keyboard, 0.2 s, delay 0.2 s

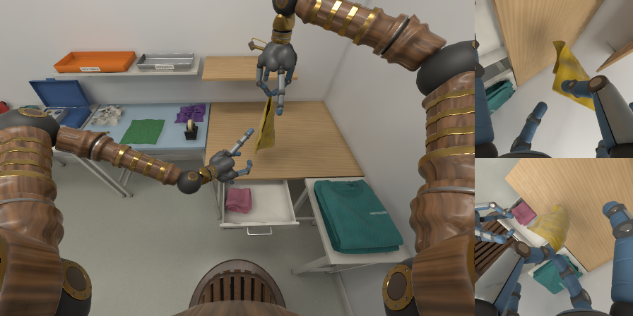R 136 389 623, 1 100 0, 99 0 11, 0, tips 0 -10 174, 115 0 177, 1 8 173, -116 0 177. L 25 622 478, 66 38 65, -70 0 71, 44, tips 0 32 179, 146 0 158, 0 -32 179, -146 0 157. Base. Head 0 52. Camera 1658, 0 79 61, 100 0 0

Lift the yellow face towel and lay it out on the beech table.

L> d16 f3 s2 i1 q4 x1
